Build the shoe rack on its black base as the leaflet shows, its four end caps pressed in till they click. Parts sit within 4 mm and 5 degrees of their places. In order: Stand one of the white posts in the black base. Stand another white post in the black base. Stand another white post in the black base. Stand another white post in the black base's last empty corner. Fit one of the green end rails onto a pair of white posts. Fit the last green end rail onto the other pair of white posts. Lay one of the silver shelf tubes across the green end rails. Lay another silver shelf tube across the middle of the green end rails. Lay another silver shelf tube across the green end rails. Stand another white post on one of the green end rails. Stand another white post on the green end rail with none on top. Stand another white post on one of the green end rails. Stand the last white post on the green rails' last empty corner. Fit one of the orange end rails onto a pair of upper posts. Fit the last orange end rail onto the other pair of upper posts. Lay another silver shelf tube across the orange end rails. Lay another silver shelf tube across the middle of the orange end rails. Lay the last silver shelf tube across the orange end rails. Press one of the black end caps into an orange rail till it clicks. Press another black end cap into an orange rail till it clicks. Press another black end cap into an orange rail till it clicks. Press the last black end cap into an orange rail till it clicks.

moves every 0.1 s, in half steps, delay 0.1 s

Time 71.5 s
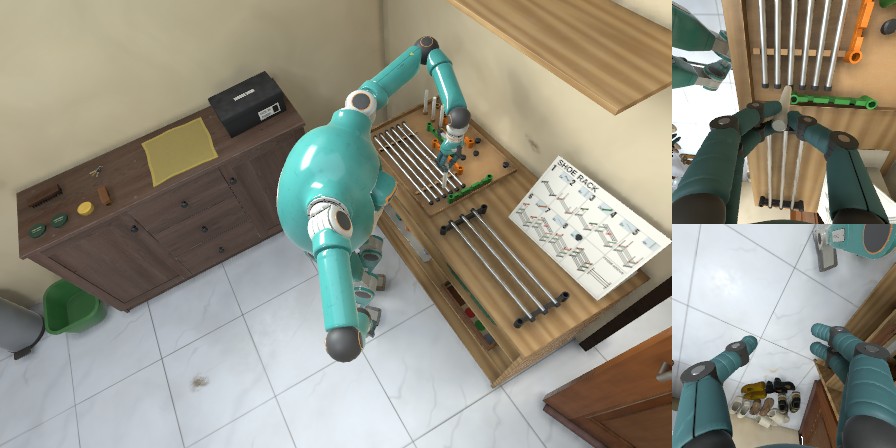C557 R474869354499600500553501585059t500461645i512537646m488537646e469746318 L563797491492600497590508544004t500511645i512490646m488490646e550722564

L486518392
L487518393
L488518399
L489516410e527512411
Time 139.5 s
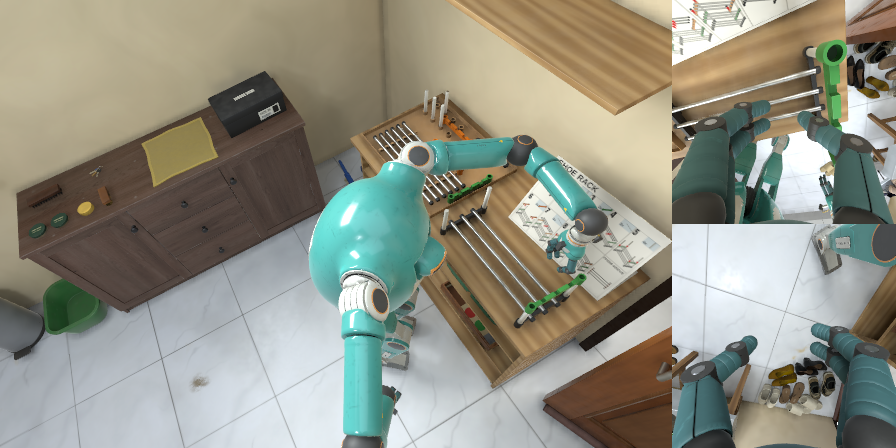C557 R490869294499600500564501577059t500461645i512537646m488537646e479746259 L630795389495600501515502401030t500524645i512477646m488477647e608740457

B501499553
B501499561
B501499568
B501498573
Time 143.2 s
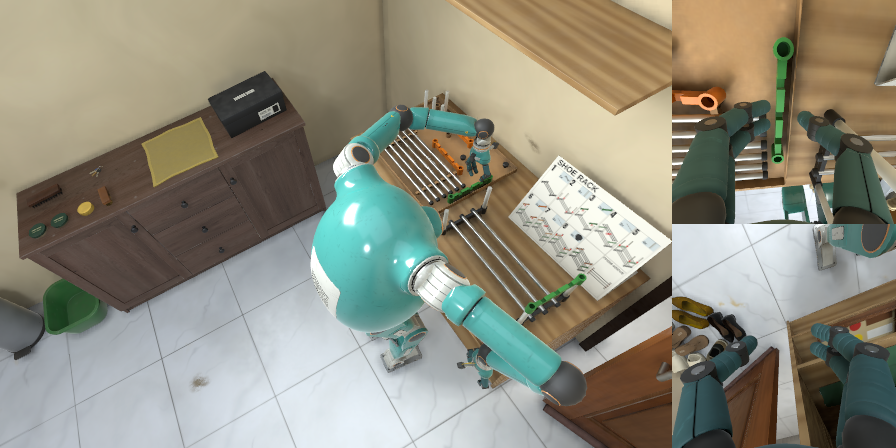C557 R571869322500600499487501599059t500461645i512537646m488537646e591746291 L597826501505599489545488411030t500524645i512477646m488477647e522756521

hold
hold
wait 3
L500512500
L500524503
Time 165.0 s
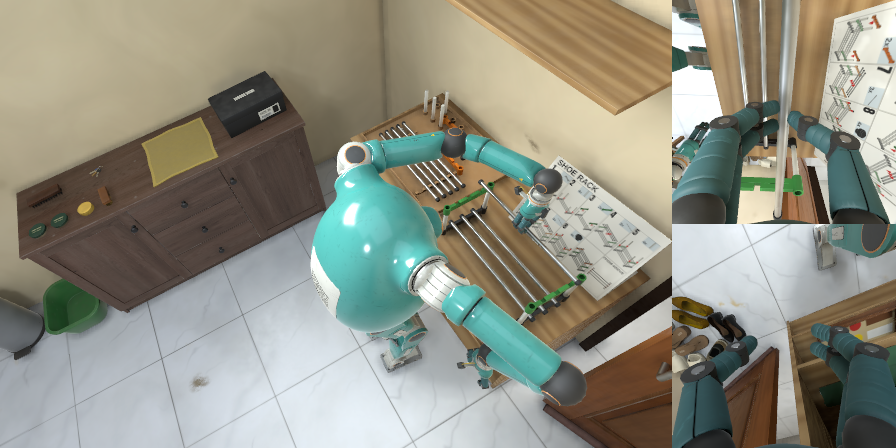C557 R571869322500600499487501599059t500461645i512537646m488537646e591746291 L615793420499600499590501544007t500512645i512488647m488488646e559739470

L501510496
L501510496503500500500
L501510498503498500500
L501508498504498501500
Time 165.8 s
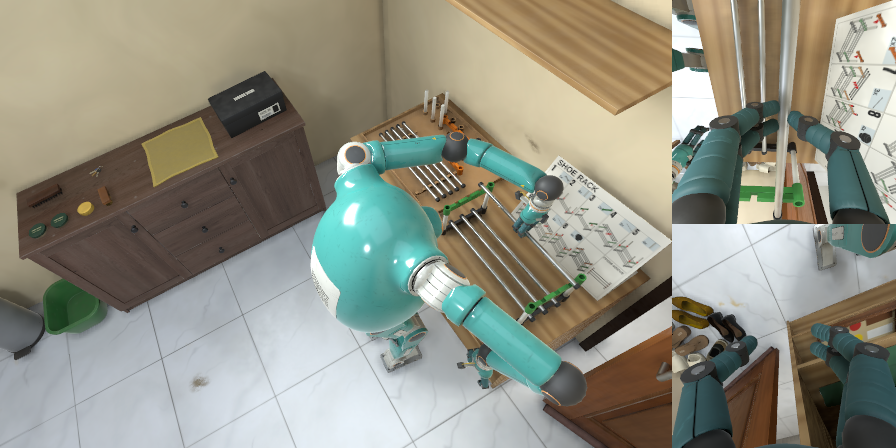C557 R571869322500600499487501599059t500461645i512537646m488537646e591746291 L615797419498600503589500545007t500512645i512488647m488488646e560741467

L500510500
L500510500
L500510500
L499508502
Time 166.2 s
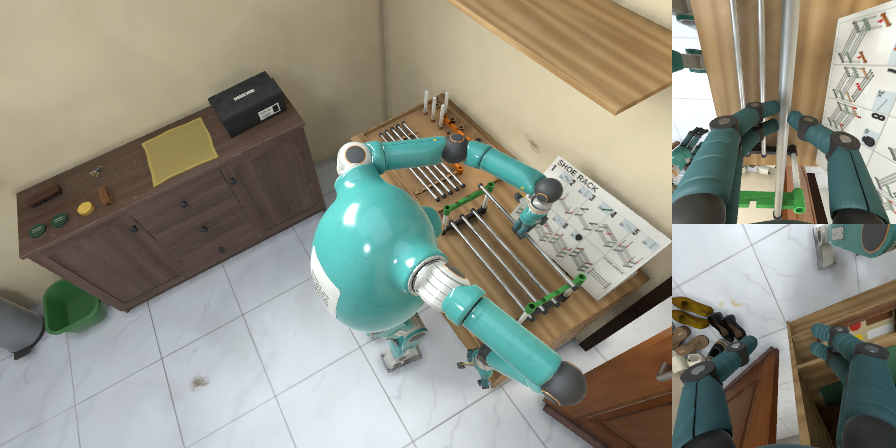C557 R571869322500600499487501599059t500461645i512537646m488537646e591746291 L615799419498600503589501545007t500512645i512488647m488488646e560742466

L498508506
L496506507
L496506507498500499500
L499508504497500497500
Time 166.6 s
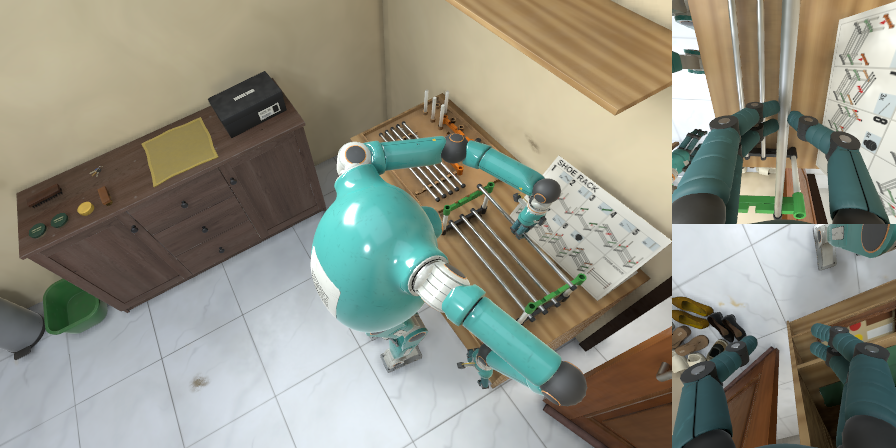C557 R571869322500600499487501599059t500461645i512537646m488537646e591746291 L614801420498600503589500545007t500512645i512488647m488488646e560743467

L500510500496500499500
L500508497
L501508498498500499500
L501510498498500499500
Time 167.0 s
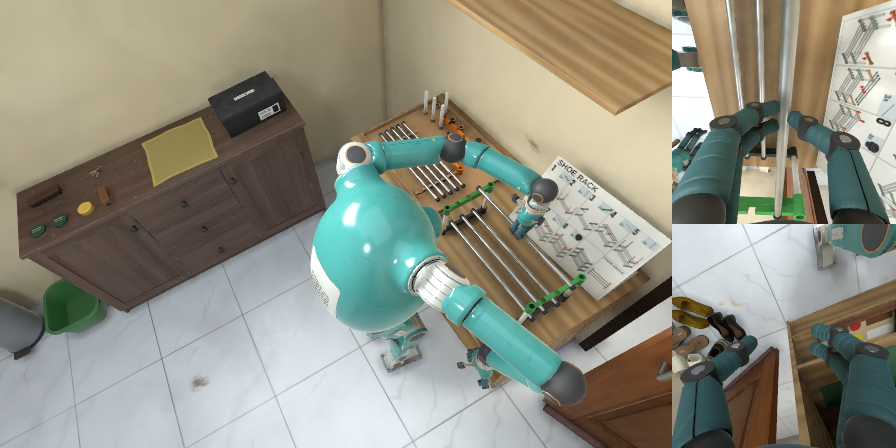C557 R571869322500600499487501599059t500461645i512537646m488537646e591746291 L614803420499600501589501545007t500512645i512488647m488488646e559744469

hold
L500500500
hold
L500500500
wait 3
Lt500486494i500514495m500513495
Lt500498499i500502499m500502499
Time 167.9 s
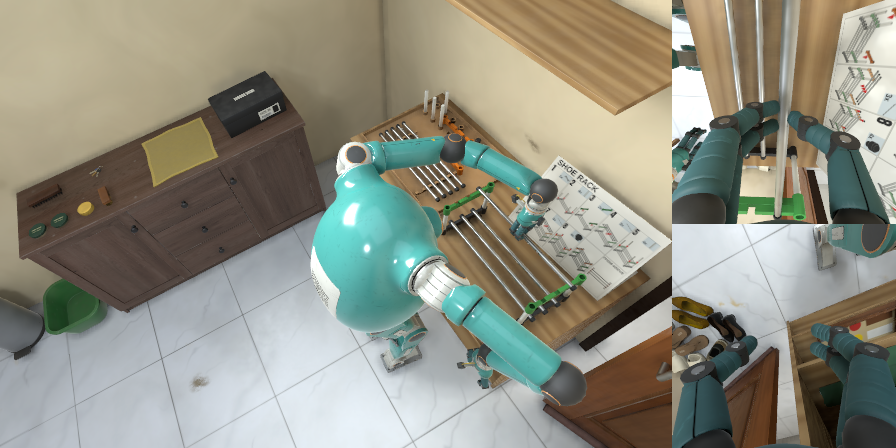C557 R571869322500600499487501599059t500461645i512537646m488537646e591746291 L615803420499600500589501545007t500512645i512488647m488488646e559745469

Lt500501500i500499500m500499500
Lt500502500i500497500m500497500
Lt500503500i500497500m500497500
hold
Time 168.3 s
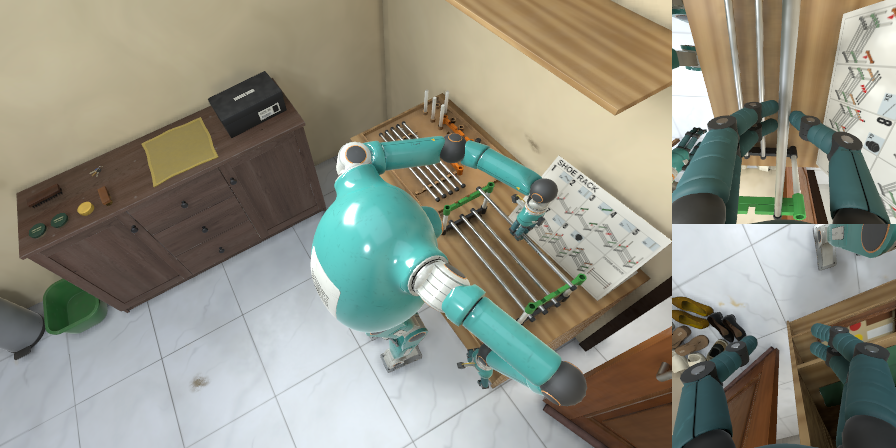C557 R571869322500600499487501599059t500461645i512537646m488537646e591746291 L615803420499600500589501545012t500515645i512486647m488486647e559745469

hold
Li500498500m500499500
L500494500t500501500m500499500
L500476500
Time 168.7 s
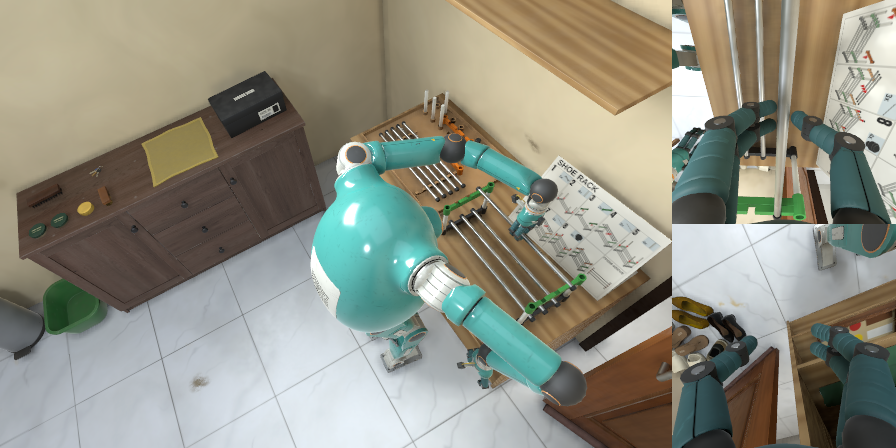C557 R571869322500600499487501599059t500461645i512537646m488537646e591746291 L615803420499600500589501545016t500517645i512484647m488484647e559745469

L495460506t500501500
L486458517
L472464537
L456472557501500498500
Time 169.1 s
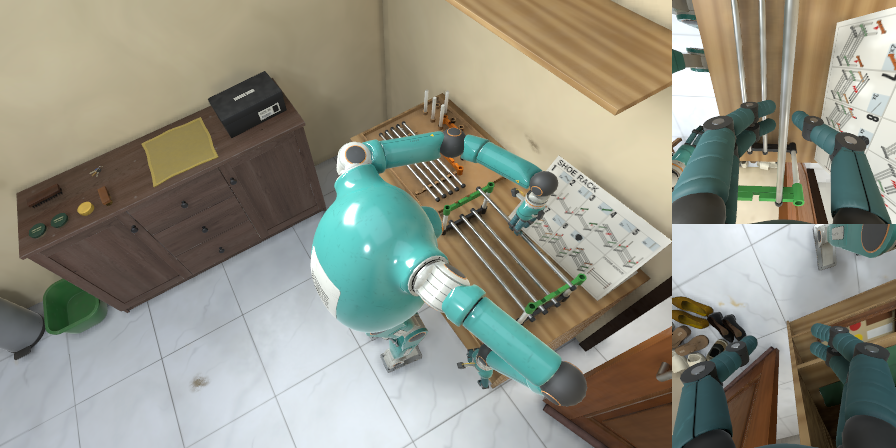C557 R571869322500600499487501599059t500461645i512537646m488537646e591746291 L612796422500600500589500545017t500518645i512483647m488483647e559741472

L443478575503500497500
L435486581502500494500
L433492584502500494500
L434498586504500495500
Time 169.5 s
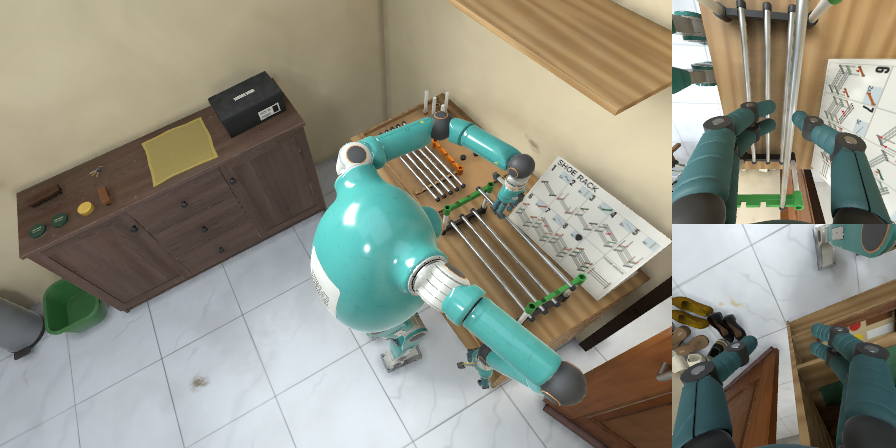C557 R571869322500600499487501599059t500461645i512537646m488537646e591746291 L600791438504600501589496545017t500518645i512483647m488483647e552741491

L434502586504500495500
L434506586504500495500
L434510586504500495500
L435516584504500495500
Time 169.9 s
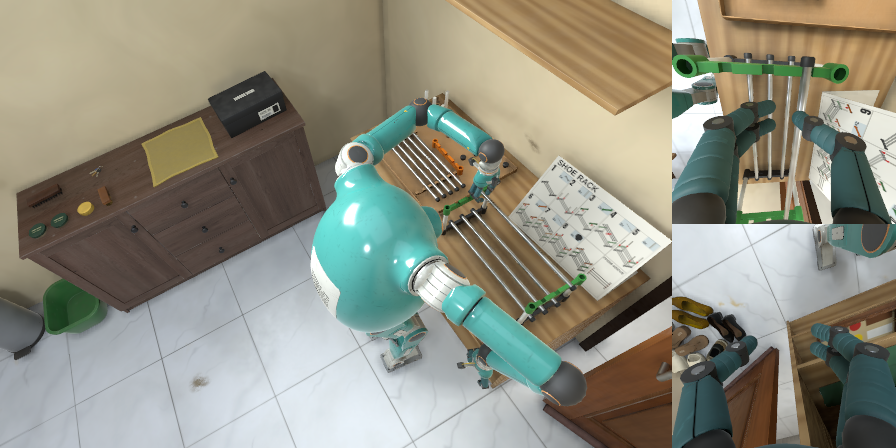C557 R571869322500600499487501599059t500461645i512537646m488537646e591746291 L586792456508600504589491545017t500518645i512483647m488483647e538741511

L437524583502500494500
L438530584502500494500
L438534581504500495500
L439538579505500494500
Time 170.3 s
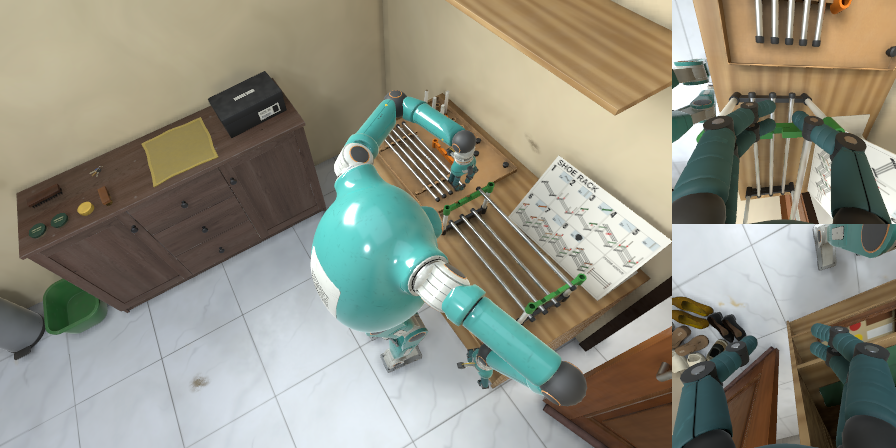C557 R571869322500600499487501599059t500461645i512537646m488537646e590746291 L573797474513599506588486545017t500518645i512483647m488483647e518742525

L440544578504500493500
L440548578504500493500
L442550576504500495500
L443552575504500495500
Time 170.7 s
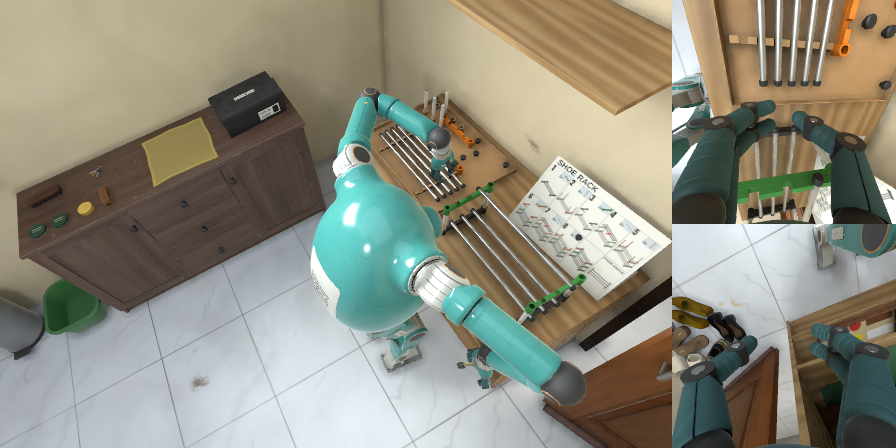C557 R571869322500600499487501599059t500461645i512537646m488537646e590746291 L560807491518598509587480545017t500518645i512483647m488483647e495743534

L445554576504500493500
L443552575504500493500
L443550575504498493500
L442550576504498493500
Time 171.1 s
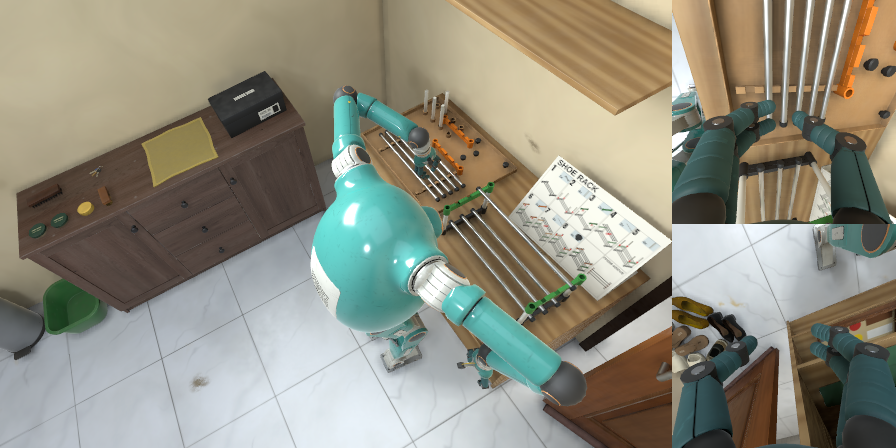C557 R571869322500600499487501599059t500461645i512537646m488537646e591746291 L548818507523597511586475544017t500518645i512483647m488483647e474739535

L443548575502500494500
L448542569504500495500
L457534558
L467526543501500498500
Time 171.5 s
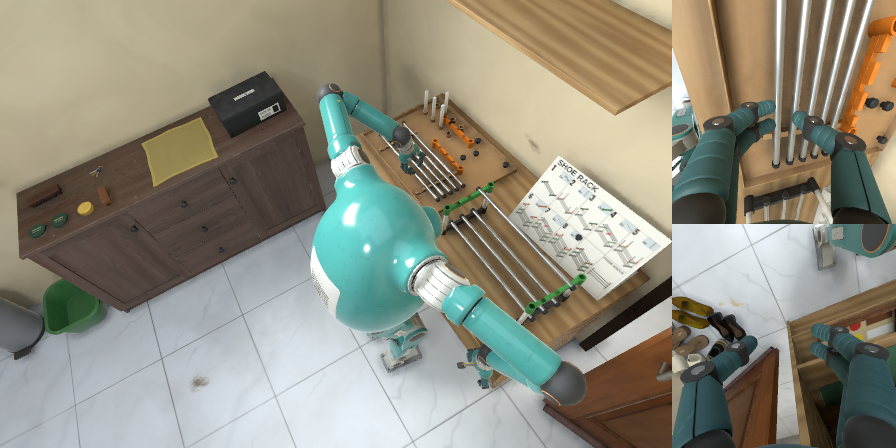C557 R571869322500600499487501599059t500461645i512537646m488537646e590746291 L536828522527595514585470544017t500518645i512483647m488483647e460733533

L480516527
hold
L497502503
L500500500
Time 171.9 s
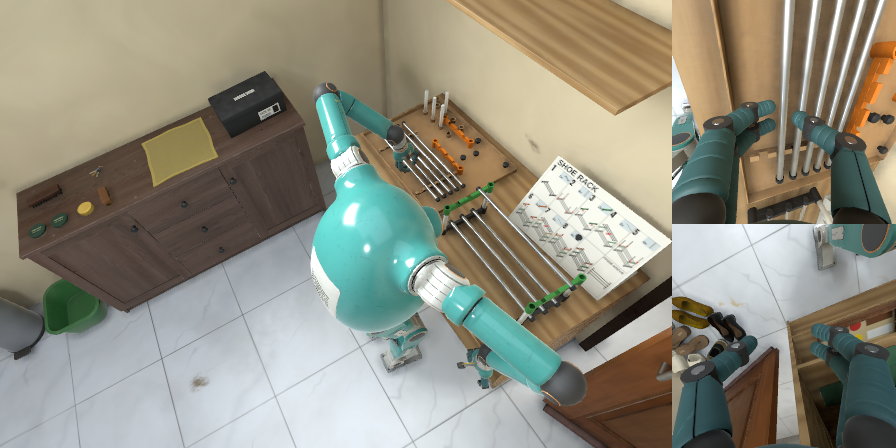C557 R571869322500600499487501599059t500461645i512537646m488537646e591746291 L532831527527595514585470544017t500518645i512483647m488483647e457731532

hold
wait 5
L494510516
L489518532e500492500
L485524543
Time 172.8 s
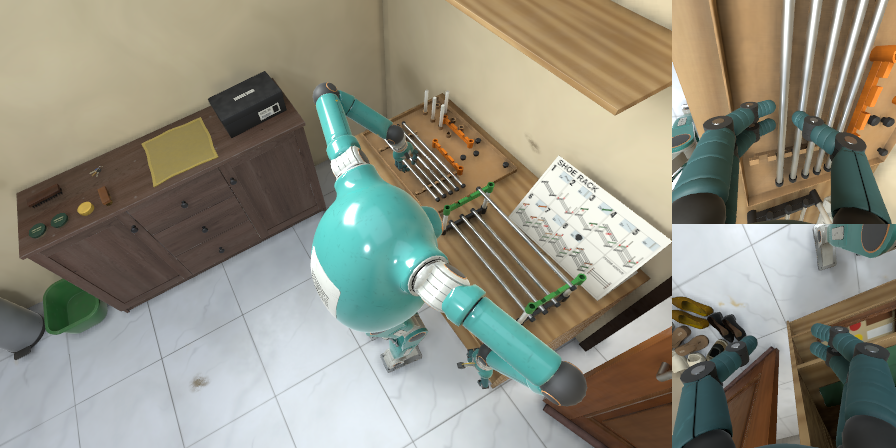C557 R571869322500600499487501599059t500461645i512537646m488537646e591746291 L532832529527595514585470544017t500518645i512483647m488483647e457731532

L487526547
L492528535
L499530520
L504528511
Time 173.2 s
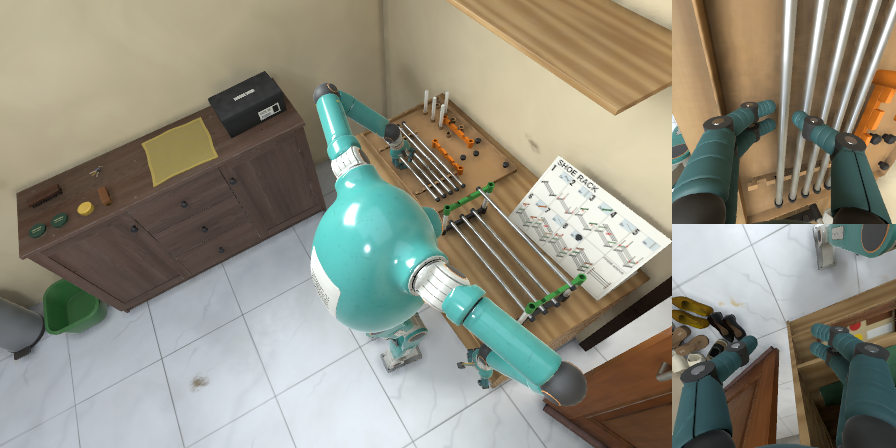C557 R571869322500600499487501599059t500461645i512537646m488537646e591746291 L529838537527595514585470544017t500518645i512483647m488483647e457732533

L505522507
L504514501
hold
hold
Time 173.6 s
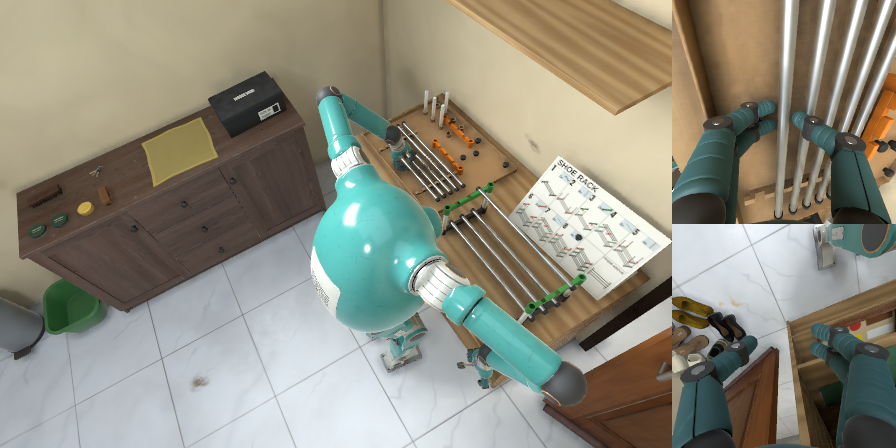C557 R571869322500600499487501599059t500461645i512537646m488537646e591746291 L530842539527595514585470544017t500518645i512483647m488483647e459736533

Lt500497500i500506499m500504500
Lt500496500m500505500
Li500506499m500505500
Lt500496500i500501500m500505500
Lt500496498i500504498m500504498
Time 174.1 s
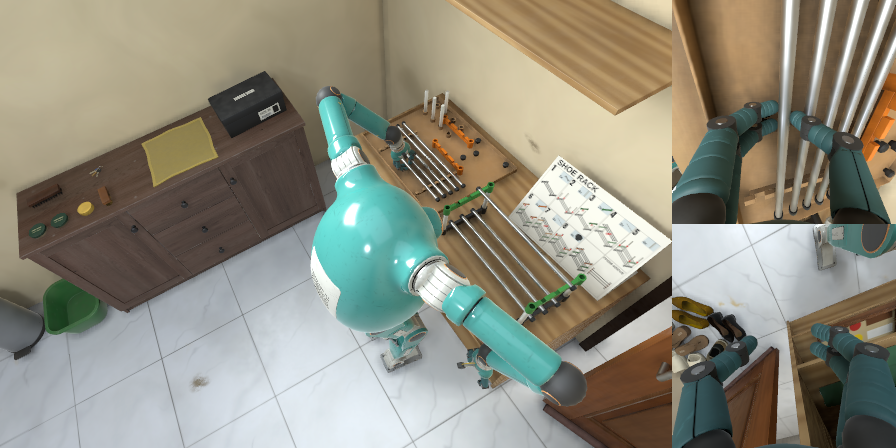C557 R571869322500600499487501599059t500461645i512537646m488537646e591746291 L530842539527595514585470544011t500515645i512486647m488486647e459736533

L500500500t500486494i500512495m500511495
Lt500478488i500519491m500518491
Lt500476487i500520491m500520491
hold
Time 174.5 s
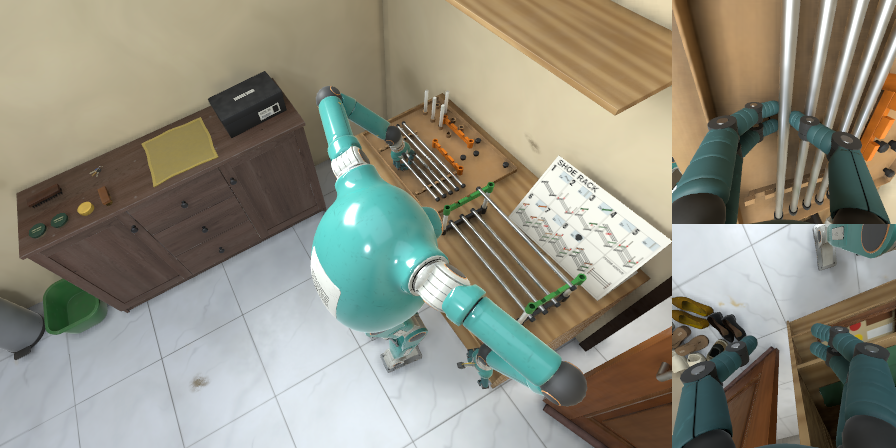C557 R571869322500600499487501599059t500461645i512537646m488537646e591746291 L530842539527595514584470544008t500513645i512488646m488488646e459736533

hold
L501476498
L504450495
L511424486
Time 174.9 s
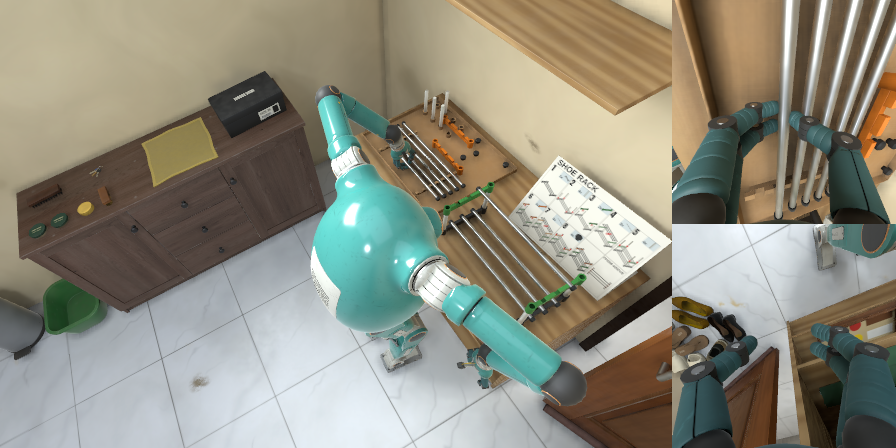C557 R571869322500600499487501599059t500461645i512537646m488537646e591746291 L531838538527595514584469544008t500513644i512488646m488488646e459734533

L519412474499500502500
L528404463497500503500
L531404456496500505500
L534406450498500506500
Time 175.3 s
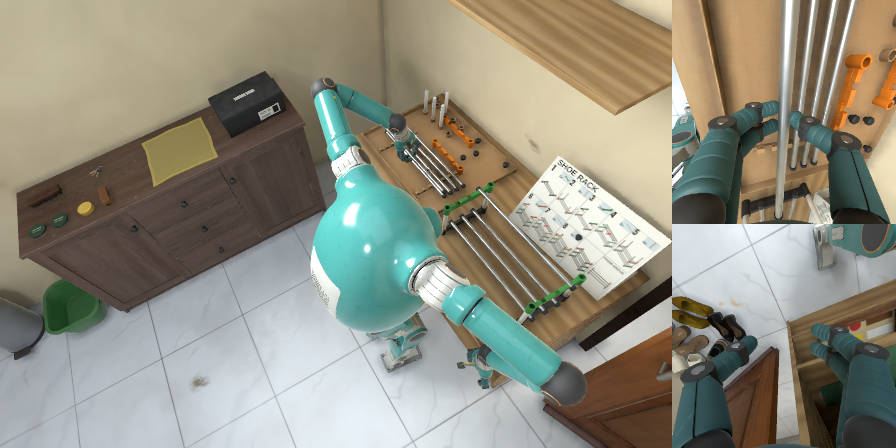C557 R571869322500600499487501599059t500461645i512537646m488537646e591746291 L535820532526596513585471544008t500513644i512488646m488488646e457725531

L538410445498500506500
L540418439496500505500
L542424434496502505500e541504510
L546434426496502507500e560518516
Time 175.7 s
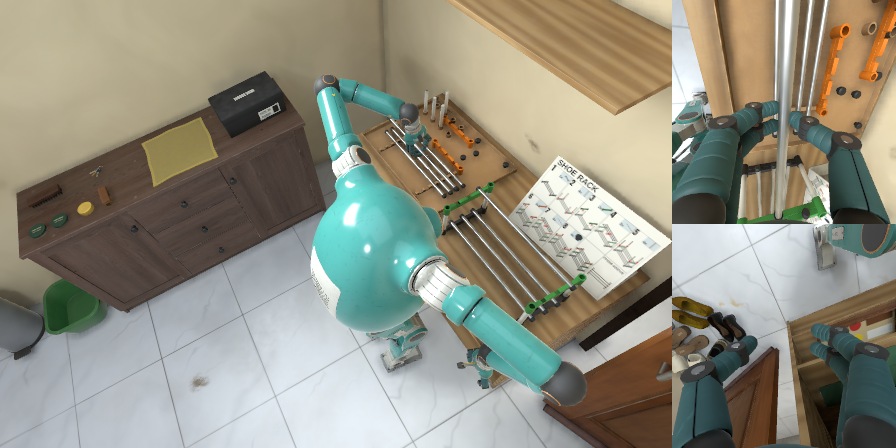C557 R571869322500600499487501599059t500461645i512537646m488537646e591746291 L543801520522597511586475545008t500513644i512488646m488488646e460722532

L549446419496500507500e580528517
L550466412495500506500e598532511
L552480406496500505500
L552492403498500506500
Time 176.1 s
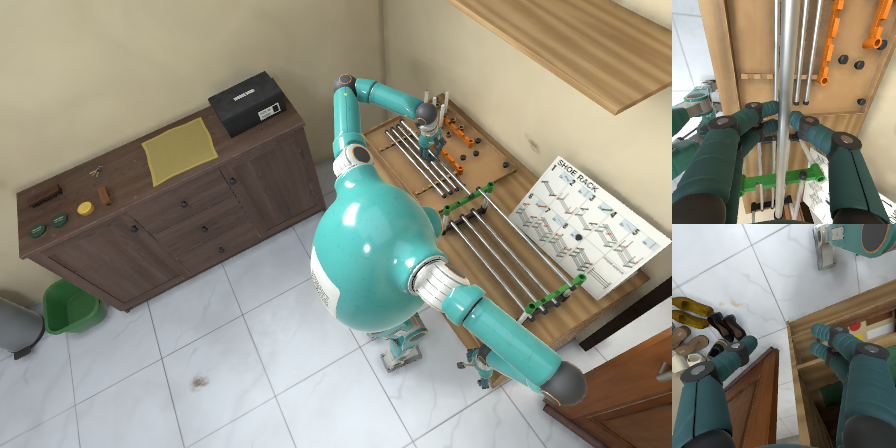C557 R571869322500600499487501599059t500461645i512537646m488537646e591746291 L553791502517598508587481545008t500513644i512488646m488488646e476727535

L552502403498500506500
L552510403496500505500
L554512404496500505500
L554512404495500506500
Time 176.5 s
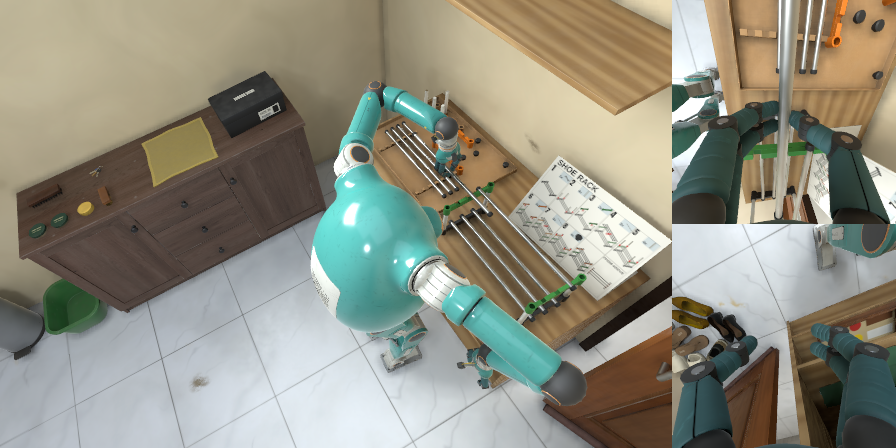C557 R571869322499600499487501599059t500461645i512537646m488537646e591746291 L564792481513599507588485545008t500513644i512488646m488488646e501736532

L555510403496502507500
L556506404498502506500
L556502404496500505500e596506431
L558498405496500505500
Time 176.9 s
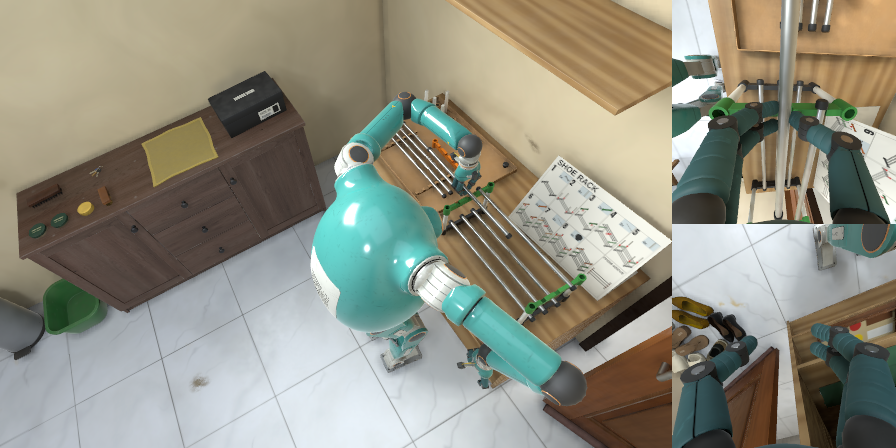C557 R571869322499600499487501599059t500461645i512537646m488537646e591746291 L576793461508600504589491544008t500513644i512488646m488488646e526742521

L557496407496500505500
L557496407496500505500
L558494405496500505500
L558494405496502505500
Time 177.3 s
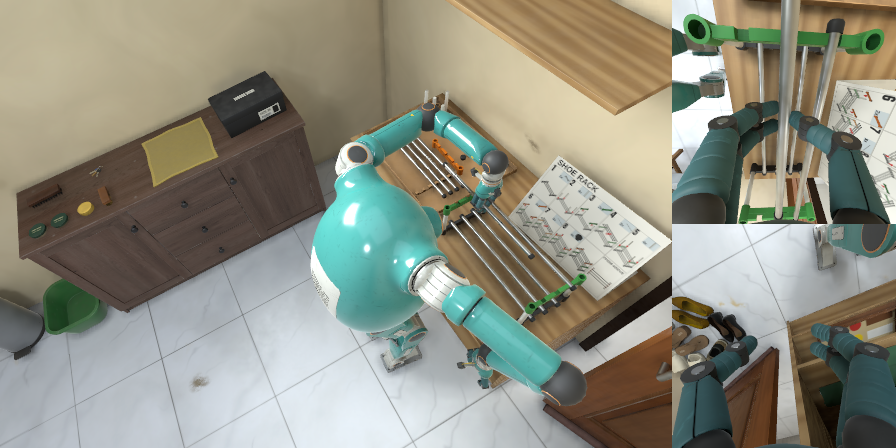C557 R571869322500600499487501599059t500461645i512537646m488537646e591746291 L588793441504600502589496545008t500513644i512488646m488488646e543742504

L555496405496502505500
L548502410497500503500
L540506421499500502500
L529506441
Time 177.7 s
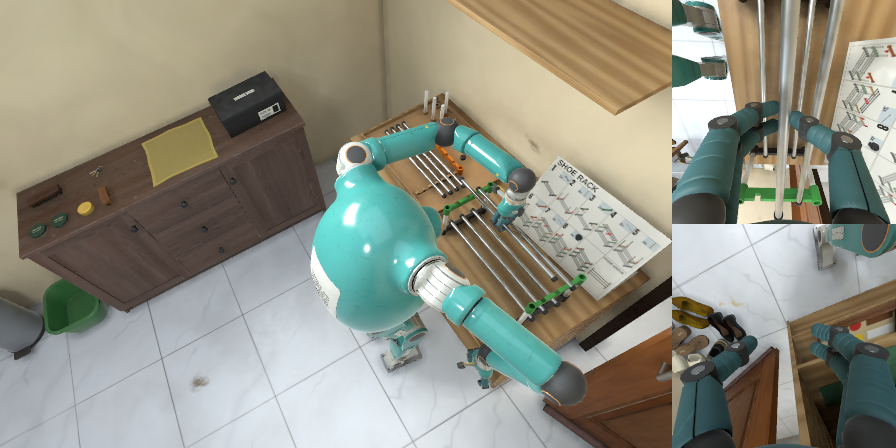C557 R571869322500600499487501599059t500461645i512537646m488537646e591746291 L599793421500600500590500544008t500513644i512488646m488488646e555741484

L518506460
L508504481498500499500
hold
hold
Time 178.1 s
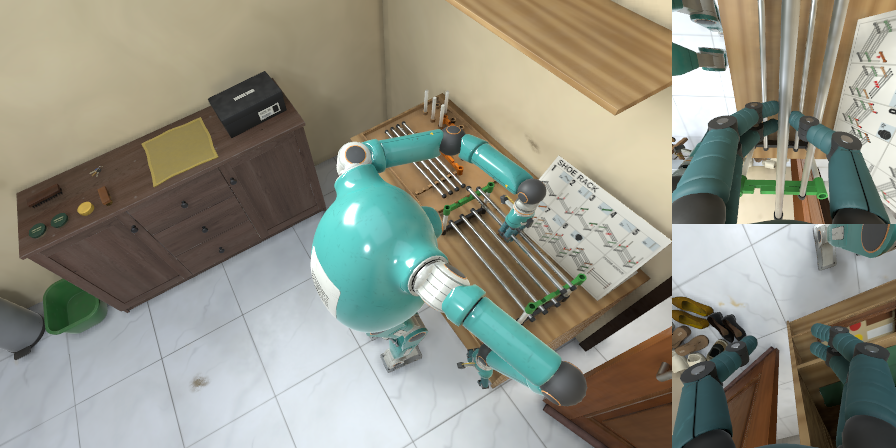C557 R571869322500600499487501599059t500461645i512537646m488537646e591746291 L603794413500600500590500544008t500513644i512488646m488488646e558741474

hold
hold
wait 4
L501502498502500501500
L501506498
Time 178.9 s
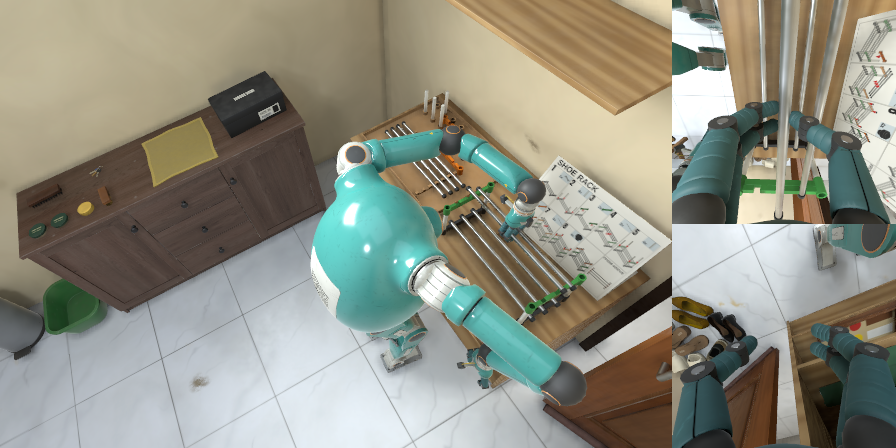C557 R571869322500600499487501599059t500461645i512537646m488537646e591746291 L603794414500600500590500544008t500513644i512488646m488488646e558741474

L501508496503500503500
L501510496
L501510496503500503500
L501510498
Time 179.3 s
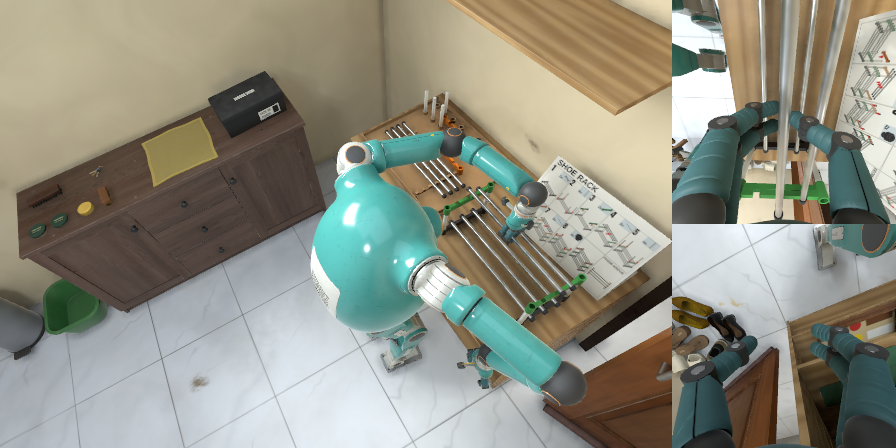C557 R571869322500600499487501599059t500461645i512537646m488537646e591746291 L603796413498600501590501544008t500513644i512488646m488488646e559741472

L501510498503498500500
L501510498
L501510498502500501500
L500510500
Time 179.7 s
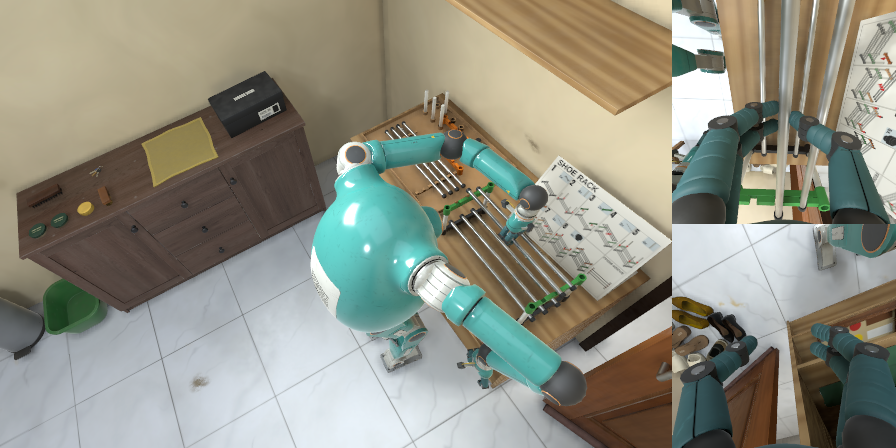C557 R571869322500600499487501599059t500461645i512537646m488537646e591746291 L603798413498600503589500545008t500513644i512488646m488488646e559742470

L499510502
L499510502
L499508504
L498508506
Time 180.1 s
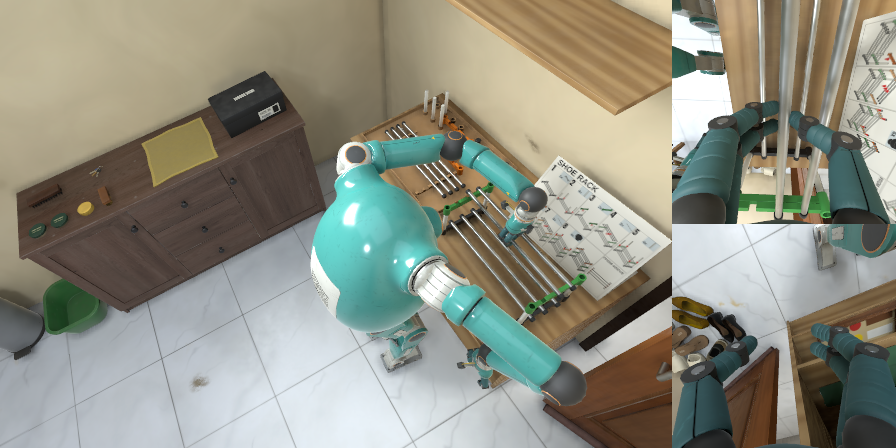C557 R571869322500600499487501599059t500461645i512537646m488537646e591746291 L603800413497600503589501545008t500513644i512488646m488488646e559743470

L496506507498500499500
L497508503497500497500
L500508500496500499500
L501510498496500499500
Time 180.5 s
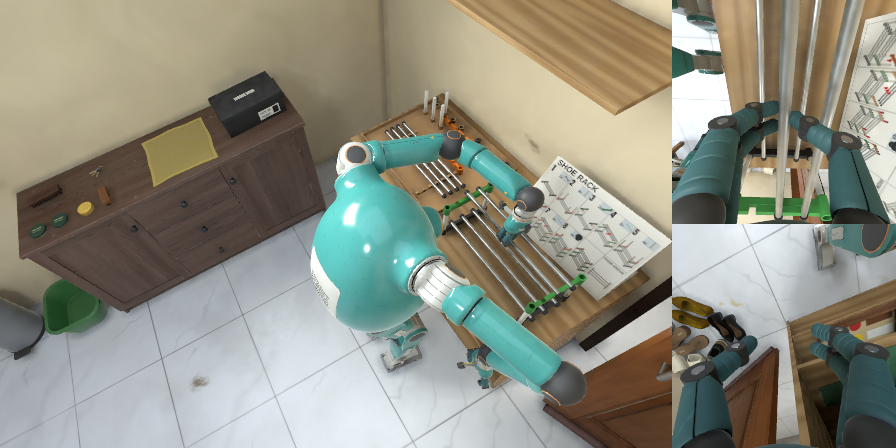C557 R571869322500600499487501599059t500461645i512537646m488537646e591746291 L603802414499600502589501545008t500513644i512488646m488488646e558744472

L501510498
L500510500
L500506500
L500500500
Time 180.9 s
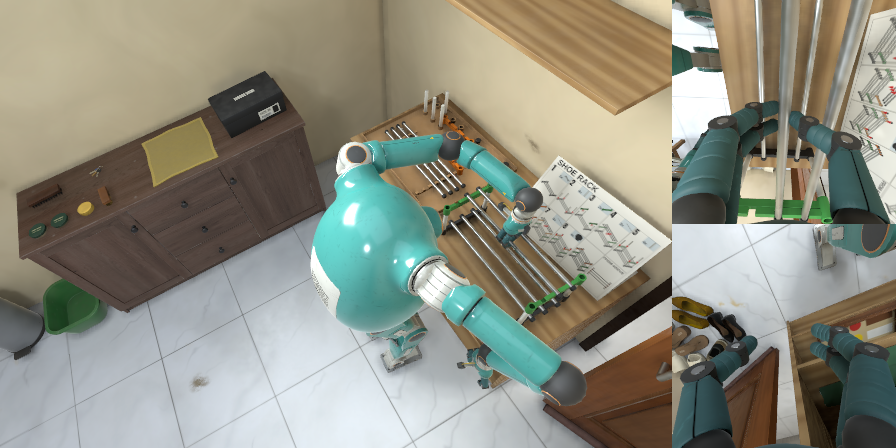C557 R571869322500600499487501599059t500461645i512537646m488537646e591746291 L603804413499600500589501545007t500513644i512488646m488488646e558746473

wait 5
Lt500478489i500518492m500519491
Lt500489495i500509496m500509496
Lt500501500i500500501m500500501
Lt500502500i500498500m500498500
Lt500502500i500497500m500497500
hold
hold
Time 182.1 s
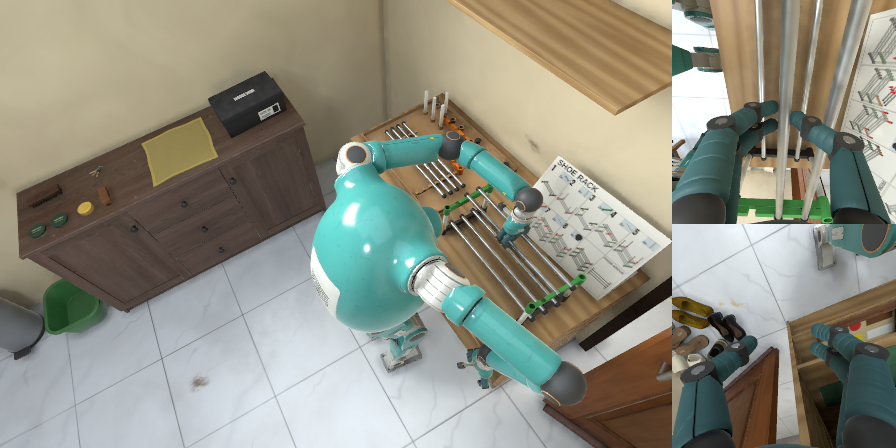C557 R571869322500600499487501599059t500461645i512537646m488537646e591746291 L603804413499600500589501545012t500516645i512486646m488486647e558746473

L500488500
L500470500
L495460509m500499500
L485466524t500501500i500499500
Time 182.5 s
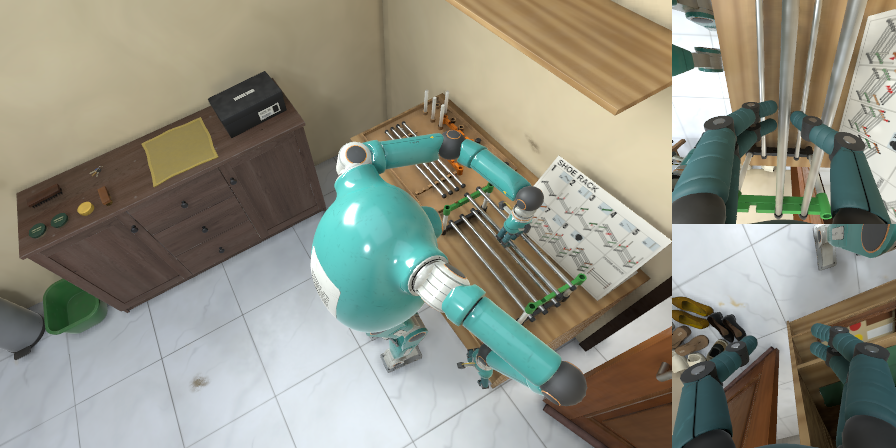C557 R571869322500600499487501599059t500461645i512537646m488537646e591746291 L603801414499600500589501545014t500516645i512485646m488485646e558744473

L473472548m500499500
L461476569500500497500t500502501m500499500
L454480584501500496500i500499500
L449486590504500495500
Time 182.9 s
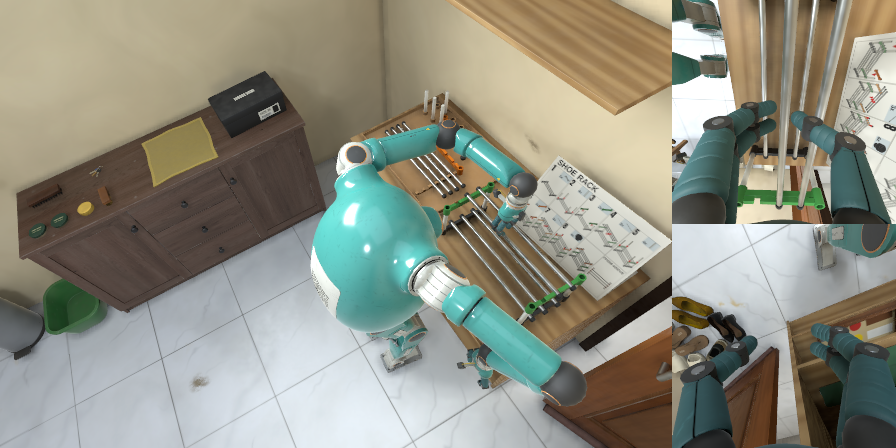C557 R571869322500600499487501599059t500461645i512537646m488537646e591746291 L598794423500600500589500545016t500517645i512484646m488484646e555741484

L447490592504500495500
L447494592504500495500
L449500593502500494500
L449504593504500493500
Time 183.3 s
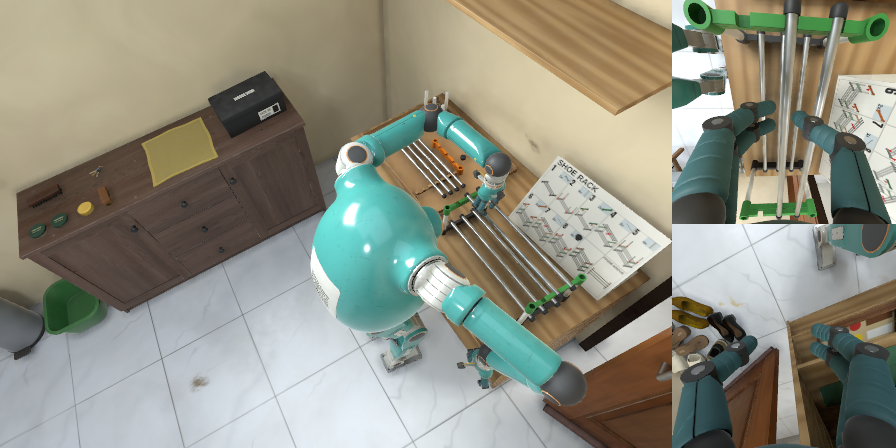C557 R571869322500600499487501599059t500461645i512537646m488537646e591746291 L587792442505600502589495545017t500518646i512483646m488483646e544740504

L449510593505498494500
L449516593504498495500
L452524593504500495500
L453530591504500493500
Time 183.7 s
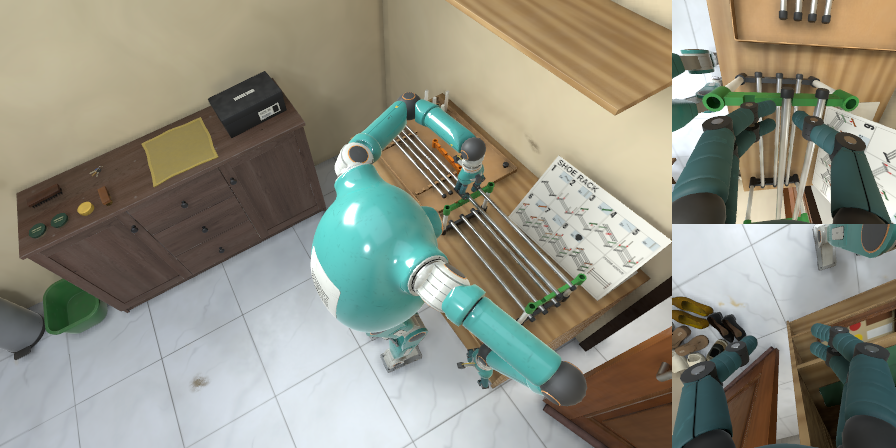C557 R571869322500600499487501599059t500461645i512537646m488537646e590746291 L576794462510599505588489545018t500518646i512483646m488483646e526741520

L456538588504500493500
L457544586504500495500
L458548585504500495500
L458550585504500493500
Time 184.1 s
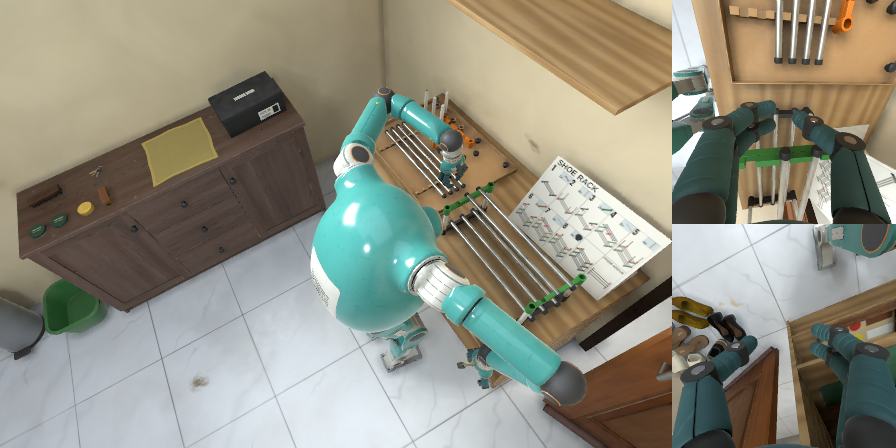C557 R571869322500600499487501599059t500461645i512537646m488537646e590746291 L566802481515599507588484545018t500518646i512483646m488483646e505742531

L457552584504500493500
L457552584504500493500
L455550582504500493500e417480506
L455548582504498493500e423474501
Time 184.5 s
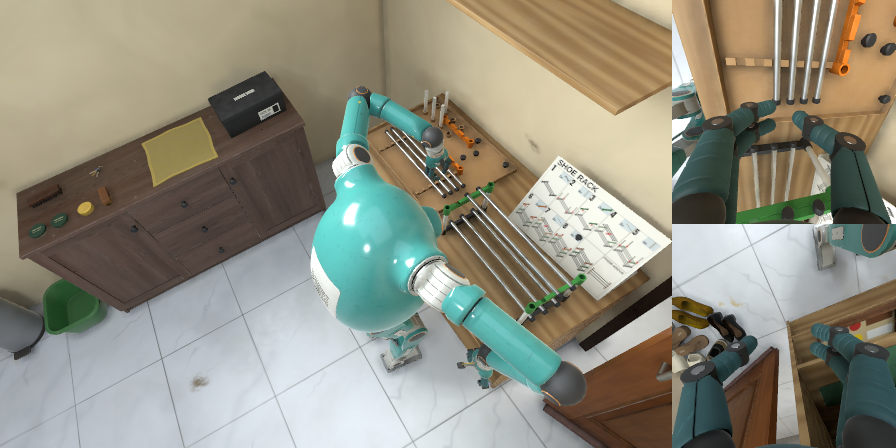C557 R571869322500600499487501599059t500461645i512537646m488537646e590746291 L557813500520598509587478544018t500518646i512483646m488483646e485741535

L455548582504498493500
L454548584504500493500
L455548577504500495500
L462538567504500495500
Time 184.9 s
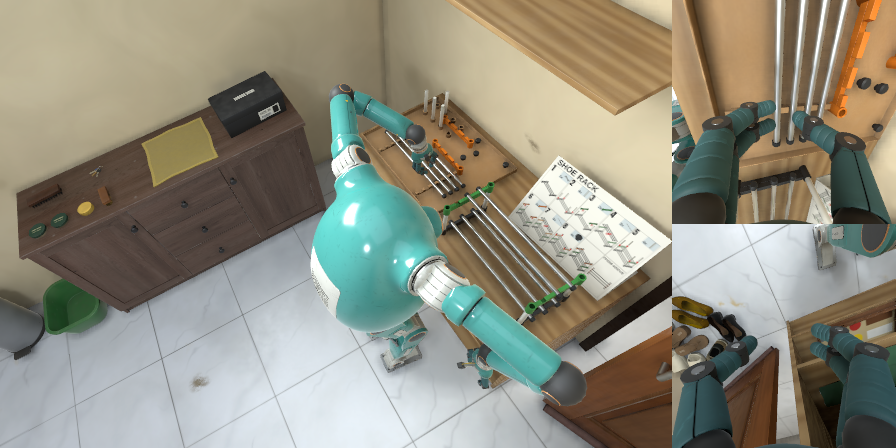C557 R571869322500600499487501599059t500461645i512537646m488537646e590746291 L547823517525596512585472544018t500518646i512483646m488483646e469736535

L469530553
L475524542
L485514527
L494506511
